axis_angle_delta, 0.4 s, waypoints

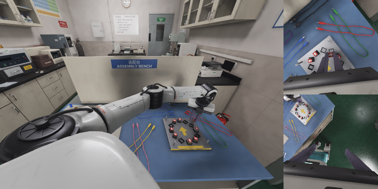R 335 -164 524, 0 0 -100, 0 -100 0, 128. L 679 232 88, 18 9 -98, 42 -91 -1, 19. Base. Head 54 32. Camera 123 72 575, 50 68 -53, 81 -59 0

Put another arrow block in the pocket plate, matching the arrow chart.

right position: 0.0 0.0 0.0; rotation: 0.69 0.72 0.06 0.1
left position: 0.6 -0.3 -1.5; rotation: -0.01 -0.92 -0.40 0.7; gripper: 0.0
base: 0.0 0.0 0.0
